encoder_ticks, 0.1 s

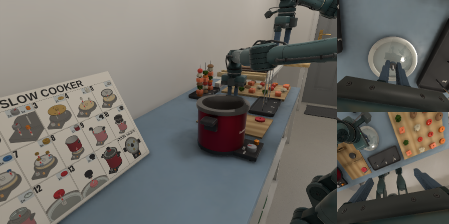R joints 111 34 -87 102 -70 100 -109, 415 -113 286, 0 0 -100, 0 -100 0, 110. L joints 80 2 -91 51 83 -83 -31, 567 13 35, 0 0 -100, -98 -18 0, 17. Torso joints 414. Base. Camera 73 949 399, 66 -64 -38, -71 -70 -4
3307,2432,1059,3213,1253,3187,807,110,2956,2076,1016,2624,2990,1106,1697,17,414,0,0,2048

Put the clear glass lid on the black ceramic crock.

3307,2432,1059,3214,1253,3187,808,110,2966,2081,1022,2635,2992,1094,1703,0,414,0,0,2048
